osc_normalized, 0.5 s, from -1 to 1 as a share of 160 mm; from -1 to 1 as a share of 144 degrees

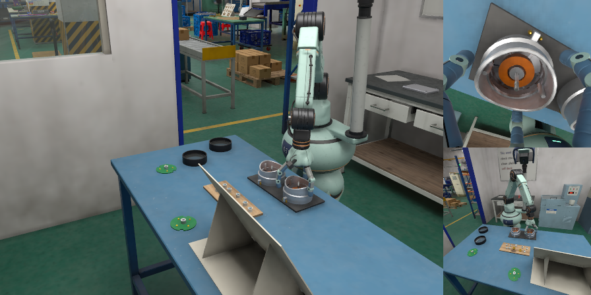R 317 329 63, -1 0 -100, -1 -100 0, 119, tips 0 -68 147, 59 34 147, -59 34 147. Base. Camera 1154 1308 749, -43 -81 -39, -88 47 0

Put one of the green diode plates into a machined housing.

[0.001, 0.000, 0.093, 0.000, 0.000, 0.000, -0.68, 0.000, 0.000, 0.000, 0.000, 0.000, 0.000, 0.000, 0.000, 0.000, 0.000, 0.000, 0.000]
